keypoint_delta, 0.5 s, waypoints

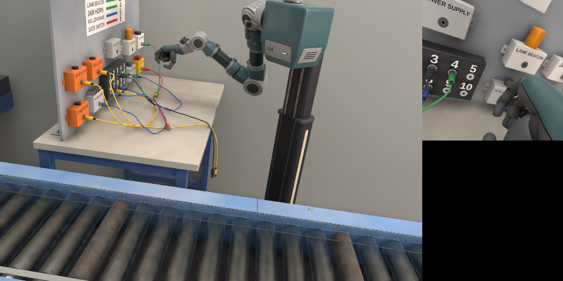R -195 467 1742, -42 90 -9, -81 -33 49, 13, tips 17 27 106, 18 66 108, 6 44 74, -10 40 66, -21 39 60. Base. Camera 1486, 4 43 90, 100 -9 0

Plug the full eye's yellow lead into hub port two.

R483549467517493614519492590t500500500m500500500r500500500l500500500 B500500500
